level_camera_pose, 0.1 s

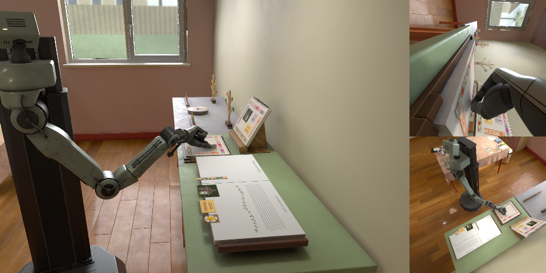R 22 554 1414, 84 52 19, -7 -24 97, 0, tips 20 46 149, 23 61 150, 8 54 76, -14 52 67. Base. Camera 559, 0 34 94, 100 -1 0
R505639604584552519493476597000t500500500i500500500m500500500r500500500 B500500500

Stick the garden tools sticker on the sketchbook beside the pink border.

R505639604583552519493476597000t502512496i501489496
